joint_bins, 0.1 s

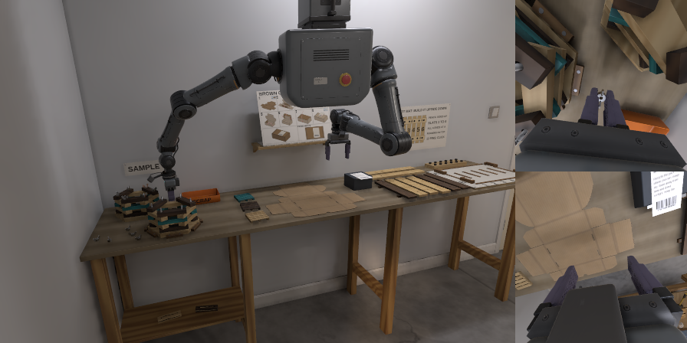R joints -25 8 -15 134 2 -108 15, 263 -184 230, 0 0 -100, 0 -100 0, 94. L joints 25 68 -67 53 -46 6 -7, 291 672 64, 0 1 -100, 98 19 0, 15. Torso joints 772. Base. Camera -1219 447 620, 95 -14 -28, -15 -99 -5

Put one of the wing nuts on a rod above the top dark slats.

128 128 128 128 128 128 128 255 122 145 132 153 127 127 139 19 128 128 128 128
